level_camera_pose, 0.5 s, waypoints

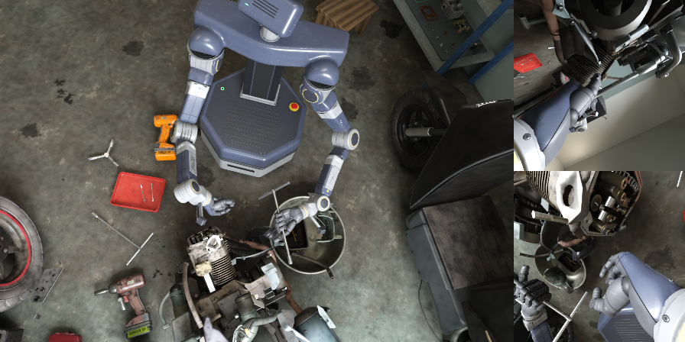R 49 1260 351, 92 34 18, -30 93 -21, 13, tips 17 27 106, 17 66 108, 6 43 74, -10 40 66, -21 39 59. L 213 1209 255, -55 -71 -43, 69 -68 24, 0, tips 54 -100 78, 23 -47 56, 5 -45 53, -12 -42 47, -29 -42 44. Base. Camera 1641, 10 92 37, 99 -11 0
R512815338592534518470593479013t500500500i500500500m500500500r500500500l500500500 L553802314445429457569432524000t500500500i500500500m500500500r500500500l500500500 B500500500

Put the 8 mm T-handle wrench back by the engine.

R539808335594526521475597494013t500500501r500499500 L553802314444429456569432523000i500498498m500497499r500497499l500499499
